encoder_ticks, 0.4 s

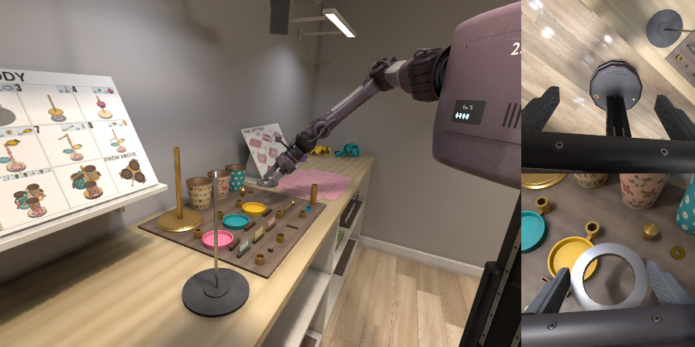R joints 63 106 -109 96 -3 8 -95, 397 -599 111, 67 -1 -74, -1 -100 0, 87. L joints 154 7 -138 79 -78 68 140, 499 117 521, 0 0 -100, 0 -100 0, 110. Torso joints 840. Base. Camera 557 398 443, -12 -95 -29, -99 12 4
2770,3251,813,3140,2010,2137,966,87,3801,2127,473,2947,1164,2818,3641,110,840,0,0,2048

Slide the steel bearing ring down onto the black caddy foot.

2793,3283,912,3296,1888,2060,953,77,3804,2124,470,2945,1162,2822,3639,110,838,0,0,2048
